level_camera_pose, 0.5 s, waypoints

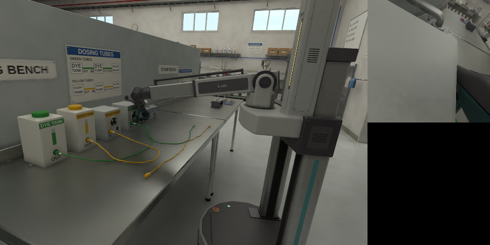R -288 399 1348, -25 97 -5, 44 16 89, 13, tips 17 25 104, 17 70 105, 7 36 87, -8 31 77, -18 32 69. Base. Camera 443, 2 27 96, 100 -6 0
R428600587475597495544516589013t500500500i500500500m500500500r500500500l500500500 B500500500

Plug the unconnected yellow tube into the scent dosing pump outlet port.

R436592583475597495543516589013r500500499l500500501
